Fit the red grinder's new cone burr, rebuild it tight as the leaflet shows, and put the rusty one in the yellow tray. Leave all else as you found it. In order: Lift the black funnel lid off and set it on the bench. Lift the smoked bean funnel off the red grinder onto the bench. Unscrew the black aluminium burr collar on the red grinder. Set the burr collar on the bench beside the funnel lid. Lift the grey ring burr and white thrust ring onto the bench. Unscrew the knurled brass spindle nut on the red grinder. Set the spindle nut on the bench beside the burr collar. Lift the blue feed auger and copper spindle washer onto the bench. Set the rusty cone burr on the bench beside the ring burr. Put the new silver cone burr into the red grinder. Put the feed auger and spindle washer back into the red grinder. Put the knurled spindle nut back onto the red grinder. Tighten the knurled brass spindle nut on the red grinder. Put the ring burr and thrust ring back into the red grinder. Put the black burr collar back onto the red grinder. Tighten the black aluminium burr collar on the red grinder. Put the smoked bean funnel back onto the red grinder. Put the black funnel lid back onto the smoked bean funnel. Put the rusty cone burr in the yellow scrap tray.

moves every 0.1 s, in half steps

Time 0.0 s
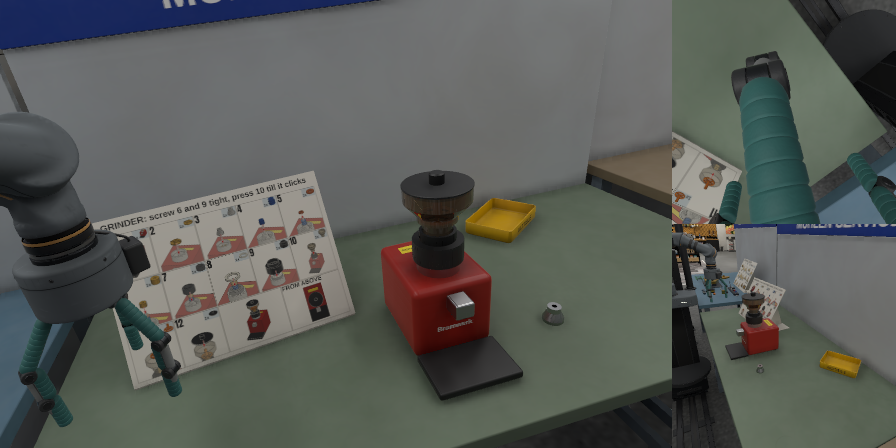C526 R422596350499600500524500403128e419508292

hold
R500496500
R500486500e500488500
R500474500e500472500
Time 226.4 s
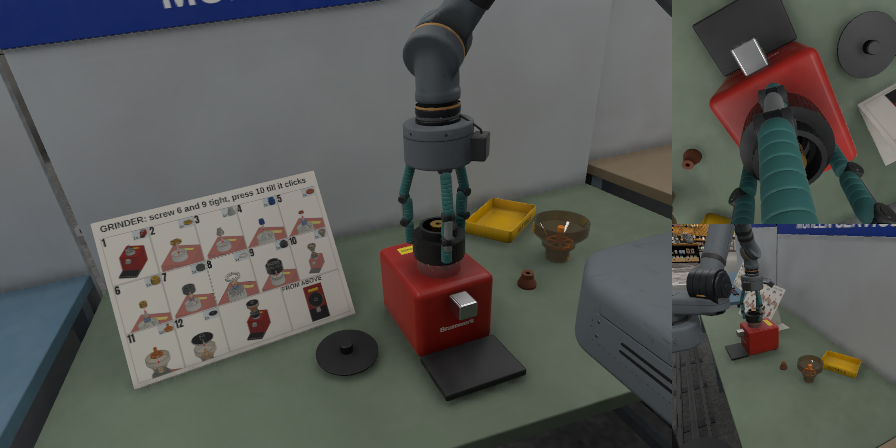C526 R531587405499600500415499448082e571472386

R501504498502506501500
R498504499502502501500
R496504499502494501500
R496504499502492501500
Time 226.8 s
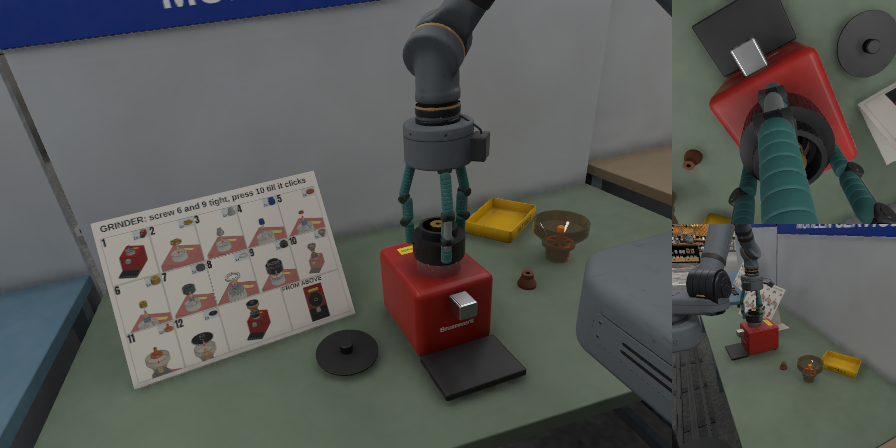C526 R531587405499600500415499447082e570472387

R496504501502498501500
R493504502502506501500
R493504502502506501500
hold
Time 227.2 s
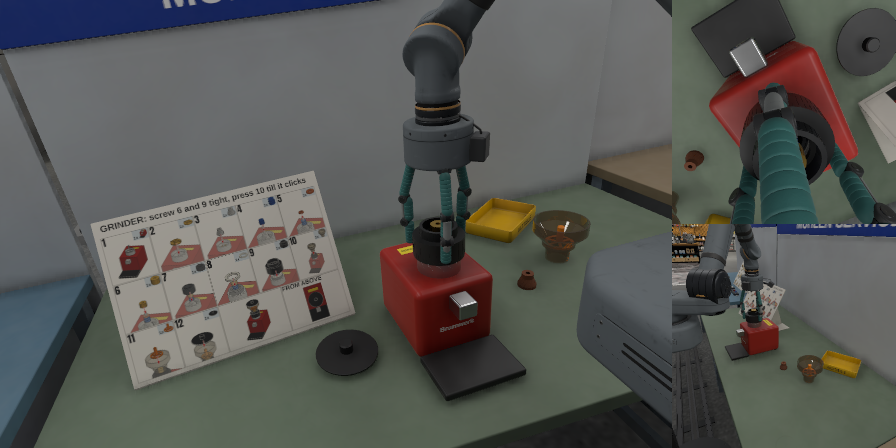C526 R531587405499600500414499450082e570473387

hold
R493504502502544501500
R493504502501594502500
R493504502501612502500
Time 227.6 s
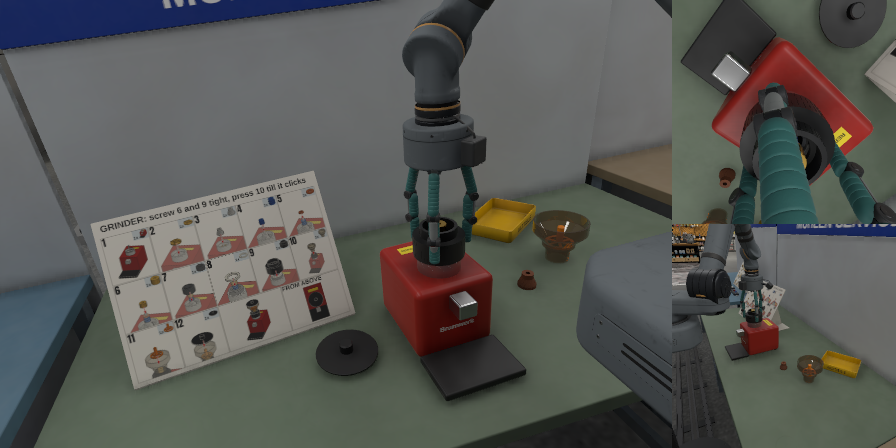C526 R531587405499600500402499482082e570472387

R493504502501614502500
R493504502501616502500
R493504502501618502500
R493504502501616502500
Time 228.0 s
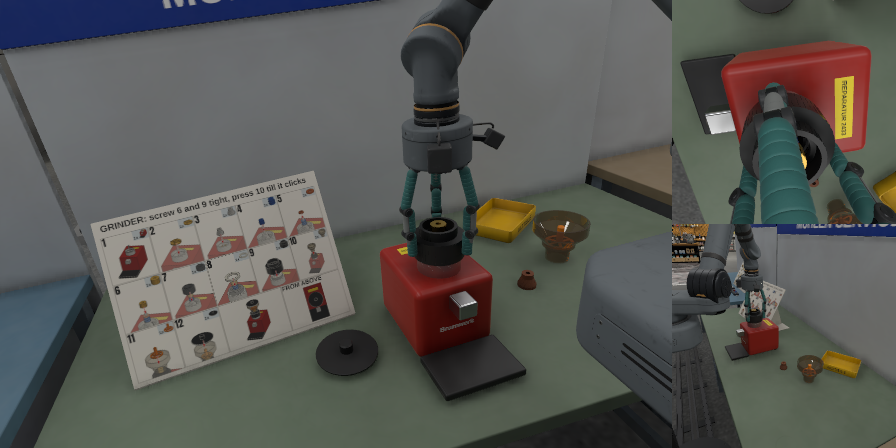C526 R531587405500600500422500563082e569472387

R493504502501616502500
R493504502502614501500
R493504502504616501500
R493504502504616501500
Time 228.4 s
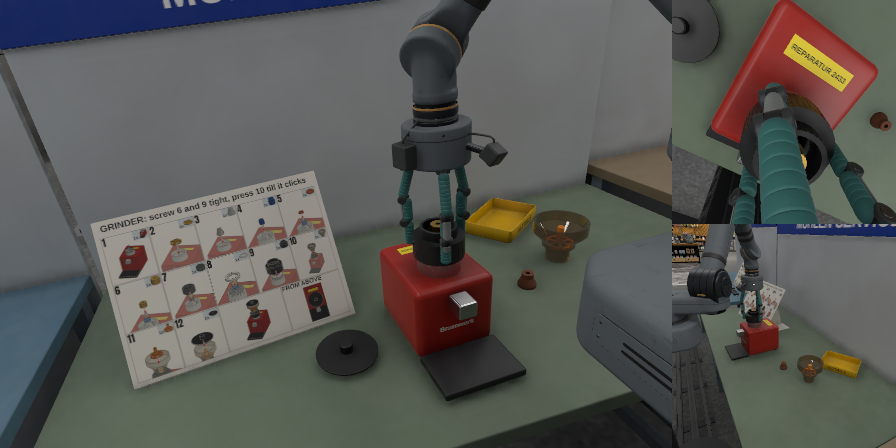C526 R531587405500600500498500600082e569472387

R493504502504616501500
R493504502504616501500
R493504502502616501500e500506500
R493504502502616501500
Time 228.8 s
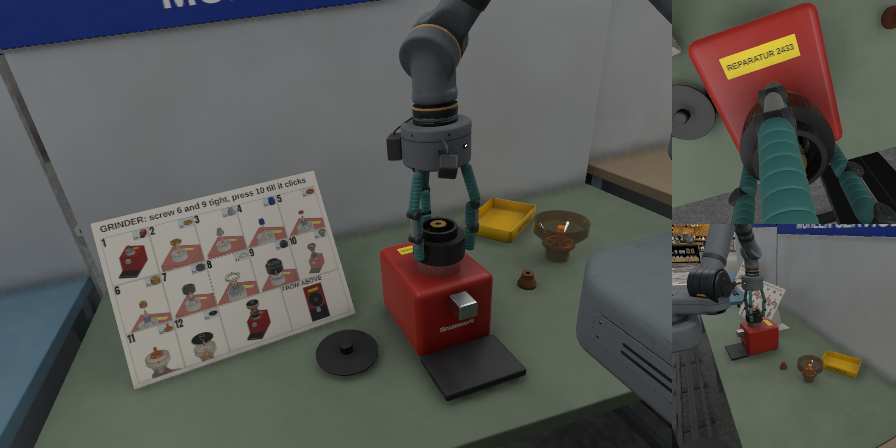C526 R531588405500600499582500557082e569473387

R493504502502616501500
R493504502502616501500
R493504502502614501500
R493504502502616501500
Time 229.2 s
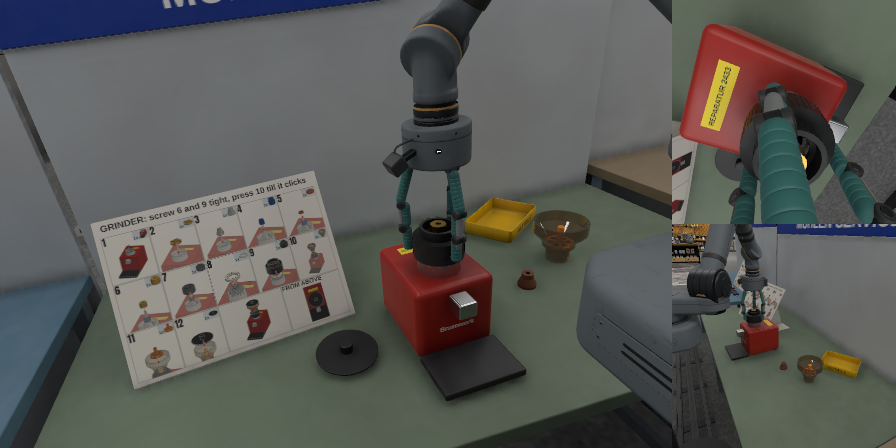C526 R531588405500600499597500474082e569473387

R493504502502616501500
R494504500502616501500
R494504500502616501500
R494504500500618500500e500504500
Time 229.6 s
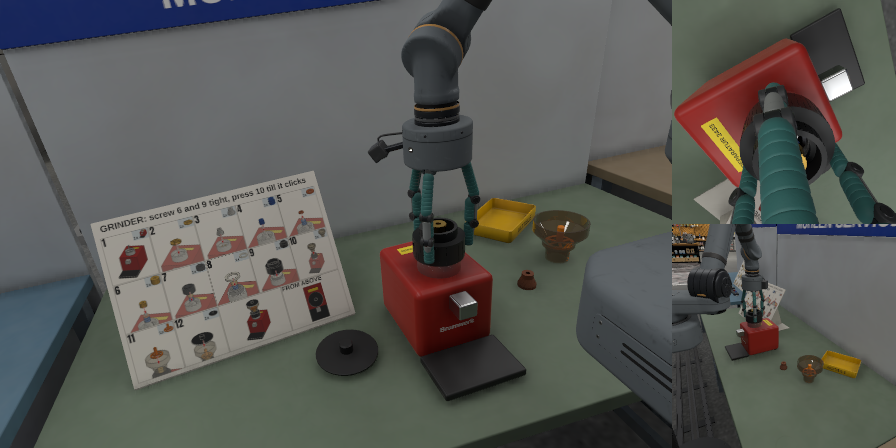C526 R531588405499600499541500409082e569472387

R493504502500616500500
R493504502500616500500
R493504502500608500500
R493504502502566501500
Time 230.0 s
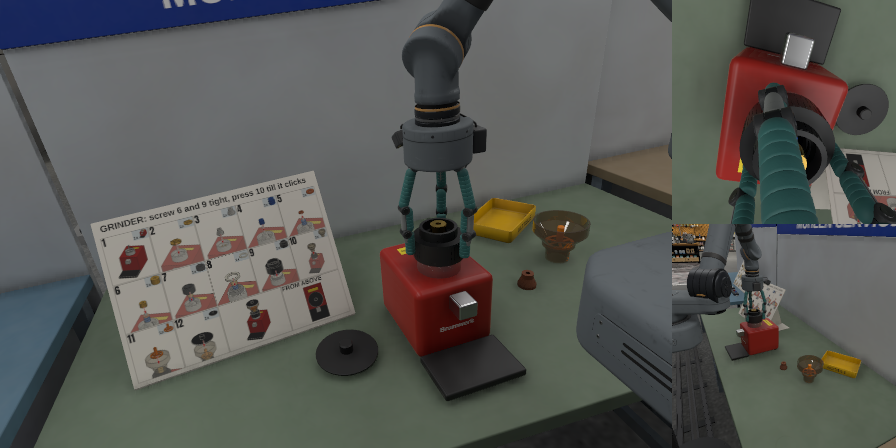C526 R531588405499600500464499407082e569472387

R493504502502524501500
hold
hold
R498500501500500500500
hold
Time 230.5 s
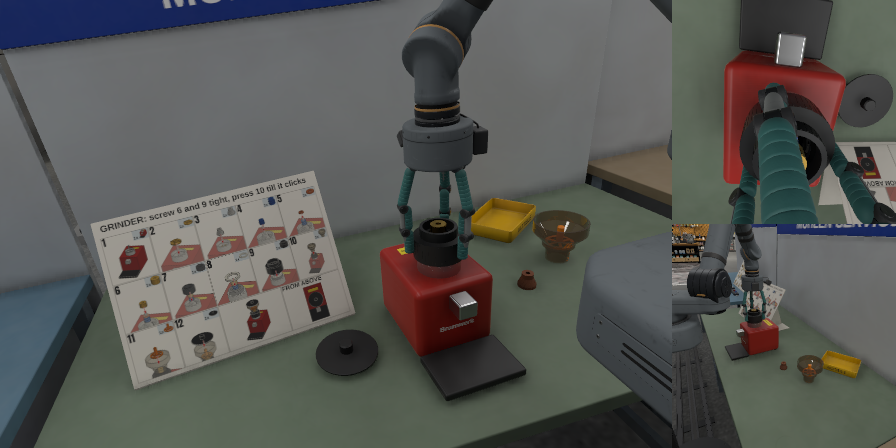C526 R531588405499600500459499409082e569472387

hold
hold
R500500500
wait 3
R500500500500500500510
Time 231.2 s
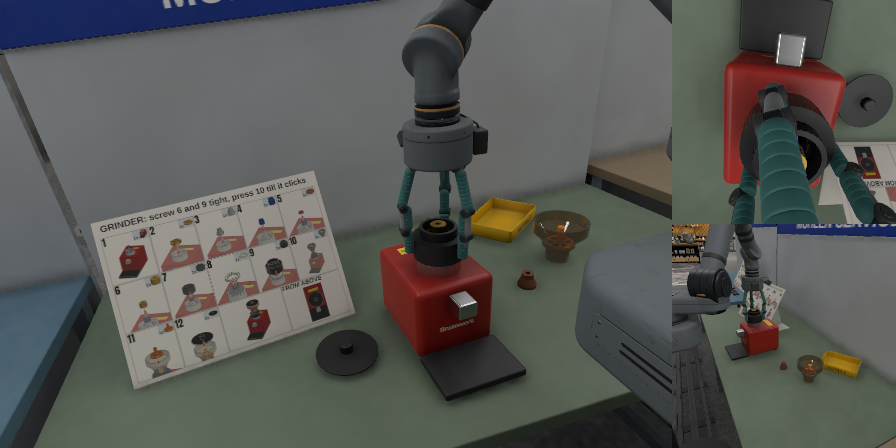C526 R531588405499600500459499409082e569472387

hold
hold
hold
hold
